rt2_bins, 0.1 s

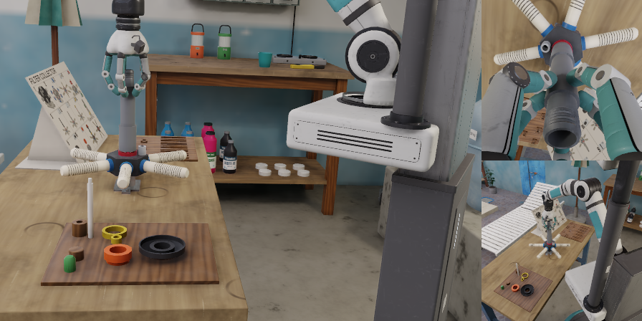R 649 111 248, 0 0 -100, 100 1 0, 30, tips 0 -22 146, 21 -8 146, 14 19 146, -14 19 146, -22 -7 146. Base. Camera -267 1235 482, 44 -85 -27, -88 -47 6

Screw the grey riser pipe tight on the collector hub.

0 128 128 128 129 128 86 230 128 128 128 128 128 128 128 128 128 128 128 128 128 128 128 128 128 128
